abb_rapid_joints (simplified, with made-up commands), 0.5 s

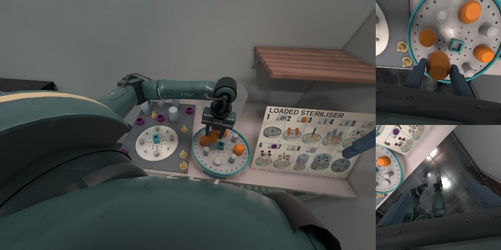R joints 106 52 -87 112 -75 101 -118, 404 -213 357, 0 0 -100, 0 -100 0, 110. L joints 66 40 -72 112 -106 98 89, 409 146 181, 0 0 -100, 35 -93 0, 45. Torso joints 491. Base. Head 36 49. Camera 92 47 596, 53 39 -75, 59 -80 0
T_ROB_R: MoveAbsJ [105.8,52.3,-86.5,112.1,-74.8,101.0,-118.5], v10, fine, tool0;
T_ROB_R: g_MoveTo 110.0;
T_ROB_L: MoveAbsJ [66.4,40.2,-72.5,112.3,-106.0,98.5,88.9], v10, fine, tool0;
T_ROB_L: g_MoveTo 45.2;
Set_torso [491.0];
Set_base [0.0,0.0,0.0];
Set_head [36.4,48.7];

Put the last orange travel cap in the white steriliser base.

T_ROB_L: MoveAbsJ [60.9,32.0,-78.5,113.8,-114.1,95.9,97.8], v200, fine, tool0;
T_ROB_L: g_MoveTo 41.0;
